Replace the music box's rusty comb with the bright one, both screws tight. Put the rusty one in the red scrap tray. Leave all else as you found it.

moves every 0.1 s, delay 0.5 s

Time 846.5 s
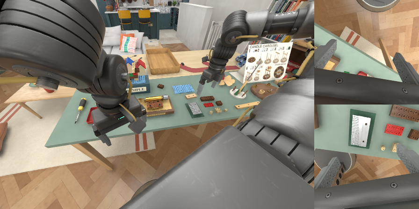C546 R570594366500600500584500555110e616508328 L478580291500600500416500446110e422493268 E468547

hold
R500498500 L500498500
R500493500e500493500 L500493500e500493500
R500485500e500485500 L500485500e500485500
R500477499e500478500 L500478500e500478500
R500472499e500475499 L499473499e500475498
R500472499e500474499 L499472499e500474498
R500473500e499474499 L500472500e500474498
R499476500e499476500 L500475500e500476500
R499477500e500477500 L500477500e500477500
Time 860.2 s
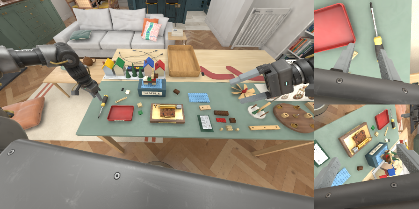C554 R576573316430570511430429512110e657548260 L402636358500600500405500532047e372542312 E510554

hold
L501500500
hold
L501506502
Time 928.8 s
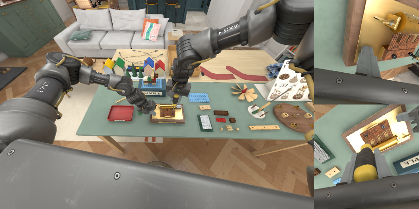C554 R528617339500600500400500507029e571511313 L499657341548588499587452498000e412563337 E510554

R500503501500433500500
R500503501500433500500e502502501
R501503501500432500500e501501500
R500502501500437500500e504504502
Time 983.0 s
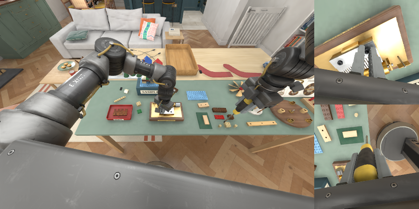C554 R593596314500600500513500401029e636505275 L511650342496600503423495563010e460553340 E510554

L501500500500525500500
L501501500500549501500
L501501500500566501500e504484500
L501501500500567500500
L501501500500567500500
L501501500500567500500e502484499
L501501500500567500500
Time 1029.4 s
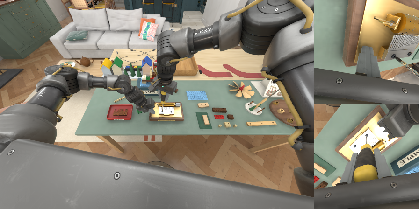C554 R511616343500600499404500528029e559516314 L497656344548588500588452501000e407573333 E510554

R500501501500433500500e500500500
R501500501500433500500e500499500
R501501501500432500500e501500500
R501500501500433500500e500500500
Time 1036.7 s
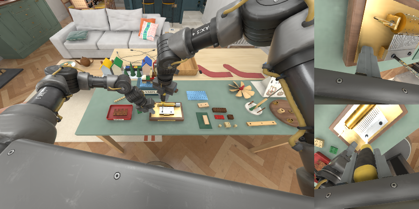C554 R511617343501600501582500443029e556513313 L497656344548588501588452501000e407573333 E510554

R500503502500562501500
R500503502500563501500
R500503502500563501500
R500503502500562500500
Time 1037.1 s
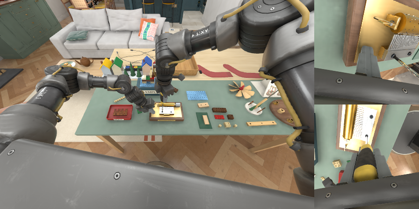C554 R511617343501600500527500404029e560519316 L497656344548588501588452501000e407573333 E510554

R500503502501562500500e504508502
R501503502501562500500
R501503502501564501500e504502501
R501503502500563500500e503500500
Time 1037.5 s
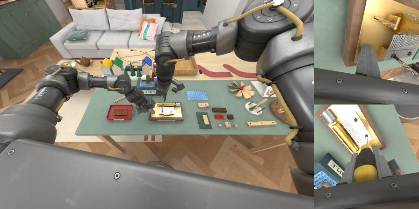C554 R511617343501600499447500415029e562525318 L497656344548588501588452501000e407573333 E510554

R501503502500563500500e500499500
R501503502501558500500
R501499502501540500500
R501496502500515500500
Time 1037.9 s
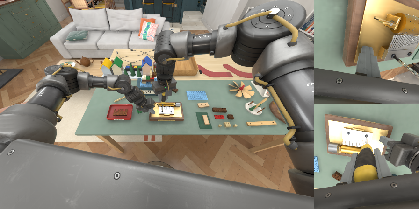C554 R511617343500600499402500481029e563528319 L497656344548588501588452501000e407573333 E510554

R501496502500481500500
R500498501500455500500
R500499501500441500500
R500500501500438500500
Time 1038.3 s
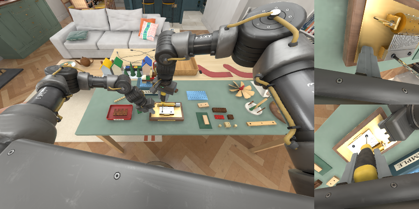C554 R511617343500600499417500556029e565529319 L497656344548588501588452501000e407573333 E510554

R501500501500438500500
R501500501500437500500
R501500501500437500500
R500500501500437500500
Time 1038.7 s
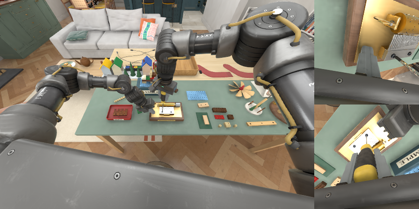C554 R511616343500600499404500529029e563525318 L497656344548588501588452501000e407573333 E510554

R500500501500437500500e491483493
R501500501500437501500
R501500501500437501500e496489495
R501500501500437500500e498495498
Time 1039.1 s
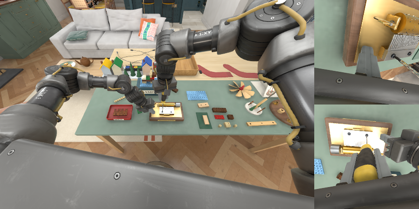C554 R511616343501600499419500441029e561520316 L497656344548588500588452501000e407573333 E510554

R501501501500437500500e499498499
R501501501500438500500e499498499
R500501501500437500500e501501500
R500500501500441500500
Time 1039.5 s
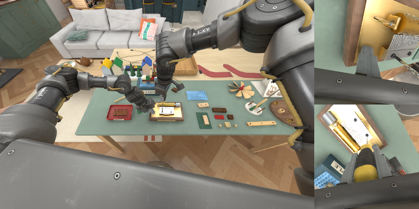C554 R511616343500600500480500402029e558515314 L497656344548588501588452501000e407573333 E510554

R501500501500461500500
R501500501500482500500
hold
hold
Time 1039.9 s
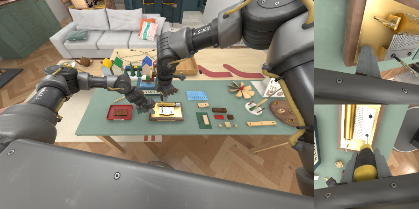C554 R511616343500600500559500420029e558514313 L497656344548588500588452501000e407573333 E510554

hold
R500504501500504500500
R500508501500510500500
R500508501500526500500
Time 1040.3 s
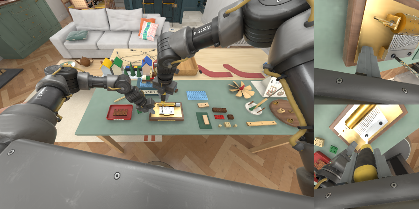C554 R511616343500600501589500454029e557513313 L497656344548588501588452501000e407573333 E510554

R501504501499542500500
R501504501500552500500
R501504501500554500500
R501504501500555500500
R501504501500555501500
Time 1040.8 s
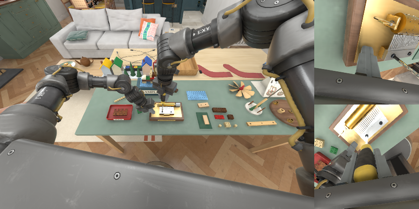C554 R511617343500600501585500447029e557515314 L497656344548588501588452501000e406573333 E510554

R501504501500555501500
R501504501500554501500
R500504501500546500500
R500504502500536500500
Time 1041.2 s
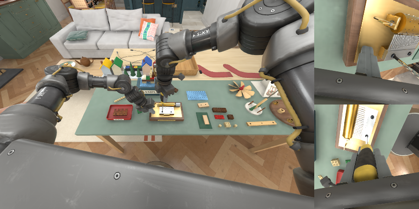C554 R511617343501600500533500406029e560520316 L497656344548588501588452501000e407573333 E510554

R500504502500530500500
R501504502500529501500
R501504501500528501500
R501504501500528501500e502499500
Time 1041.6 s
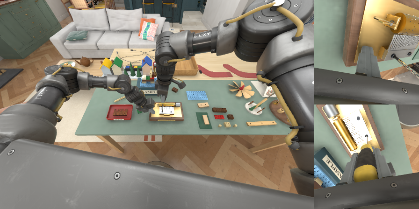C554 R511617343501600500464500407029e562525318 L497656344548588501588452501000e406573333 E510554

R500504501500528500500
R500504502500528500500
R500504502500528500500
R501504502500528500500e501500500
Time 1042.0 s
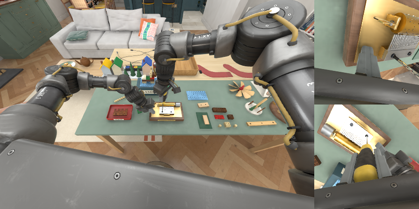C554 R511617343501600499430500429029e563528319 L497656344548588501588452501000e407573333 E510554

R501504502501528500500e501499500
R501504501501528500500e502500500
R500504502501528500500
R501504502500528500500e500504501
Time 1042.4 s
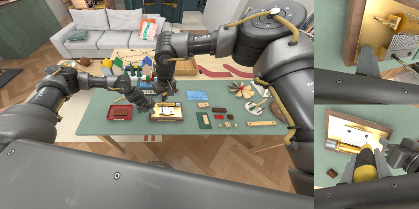C554 R511617343501600499409500459029e563528319 L497656344548588501588452501000e407573333 E510554

R501504502500529500500e500500500
R501504502500529500500e501500500
R501504502501529500500
R501504502500528500500e501503501
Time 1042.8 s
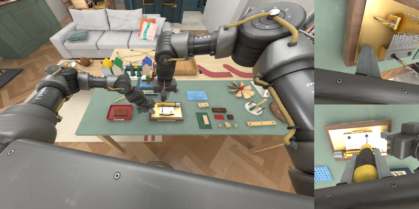C554 R511617343500600499400500494029e564528319 L497656344548588501588452501000e407574333 E510554

R501504502500523500500
R501504502500516500500e499497499
R501504502501512500500
R500501501500497500500e501500500 L500501501
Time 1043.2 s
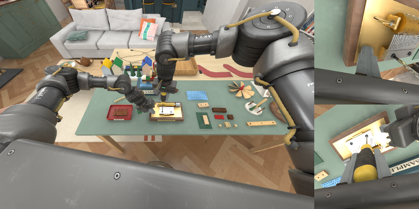C554 R511617343500600499405500530029e564528319 L497656344548588501588452501000e407573333 E510554

Re502503501
hold
hold
hold
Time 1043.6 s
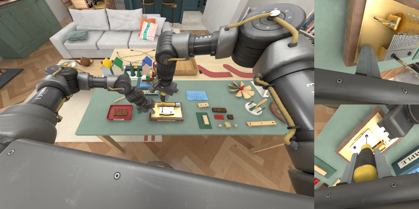C554 R511617343499600499415500553029e564527318 L497656344548588501588452501000e407573333 E510554

R500498501 L501488501
R500496500 L500473501498498499540
R500494500 L498456500492491498540
R500492499501500500500 L494449496485483498540
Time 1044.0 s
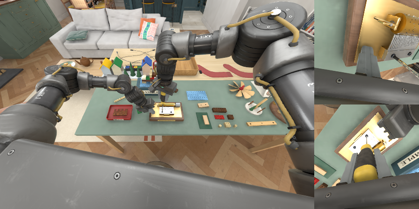C554 R511617342499600499413500549029e564528318 L497656344548588500588452501000e406573333 E510554

R500484499501500501500 L491445496478474497540
R501475498502498503500e512480495 L490447495473468496500e477476494
R503464494504494511500e539476492 L489449496470465496500
R506457488507490521500e569481489 L490448495469465496500
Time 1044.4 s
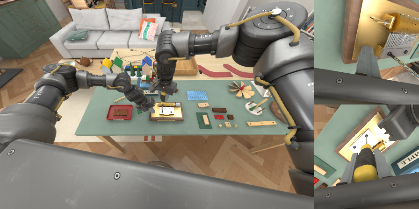C554 R511616342499600499413500549029e564527317 L497650343549587500587451503000e404569332 E510554

R510455483510486530500e596494483 L492447495469466496500
R512457480512483534500 L498448494472468496500
R511460480512484533500 L503448494475471497500
R508465483510486529500 L508448492478475497500
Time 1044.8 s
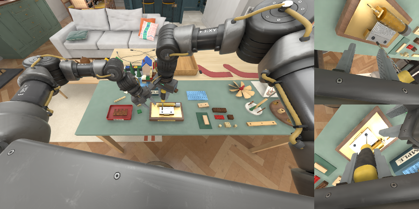C554 R511608341494600502412494547029e570521316 L493627342555583492573457553046e397559330 E510554

R505474488507489522500 L515448490483481497500
R503483492505492515500 L521451488487486498500
R501491495 L526455488492491499500
R501497498501499503500 L528461488495495499500e520477511
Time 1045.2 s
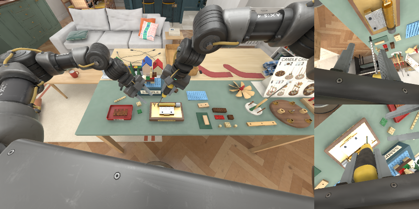C554 R514593336459591509414458528029e605521309 L491609340564576488543478588046e388554326 E510554

L523471490
L516481493499499499500
L508490496
L503496498
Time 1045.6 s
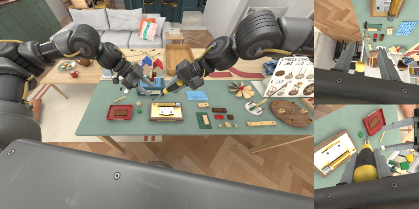C554 R516584331435575510426434512029e621528302 L497589336569572489519497598046e391546328 E510554

hold
hold
hold
hold
